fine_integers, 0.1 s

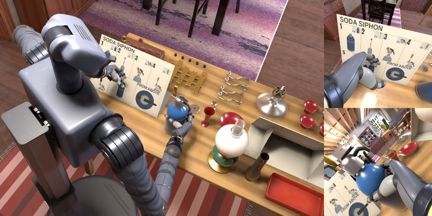R 519 -55 144, 36 92 -13, 93 -36 0, 94, tips 16 -10 124, 22 99 125, 4 99 125, -12 98 122, -26 94 107. L 404 232 193, 38 -51 -77, -61 -76 21, 53, tips 15 -13 125, 24 -80 126, 7 -81 125, -10 -40 66, -22 -39 60. Base. Camera -195 -606 1392, 43 40 -81, 75 -65 8
51851,-5533,14354,-15886,-10892,-13988,9407,1565,-1025,12357,2165,9872,12478,436,9891,12546,-1197,9799,12218,-2613,9402,10706,40410,23163,19348,25084,-7820,7647,5253,1472,-1298,12483,2350,-8028,12585,667,-8074,12550,-1031,-3998,6623,-2180,-3891,5968,0,0,0

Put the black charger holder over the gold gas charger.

51846,-5520,13688,-15944,-10906,-13905,7927,892,2138,12653,2053,7946,12643,401,8768,12547,-1199,9424,12283,-2597,9312,10737,38668,26602,17695,26520,-7140,6217,5195,1531,-1387,12482,2349,-8047,12586,664,-8080,12546,-1036,-4005,6620,-2131,-3936,5939,-3,1,-4
